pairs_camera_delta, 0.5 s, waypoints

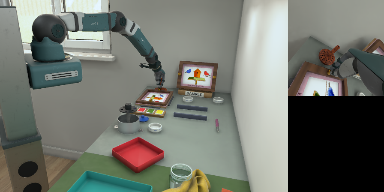R 103 -69 1525, 0 94 34, 62 -27 74, 0, tips 15 41 125, 24 51 126, 7 51 126. Base. Camera 507, 0 -94 -34

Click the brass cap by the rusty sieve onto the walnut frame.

position x=+0 y=+11 z=+4 rotation rx=+0.1 ry=-0.1 rz=+0.0 thumb thumb_x=+0 thumb_y=+6 thumb_z=-2 index index_x=-1 index_y=-4 index_z=-2 middle middle_x=-1 middle_y=-3 middle_z=-3 | base forward=+0 left=+0 turn_left=+0.0
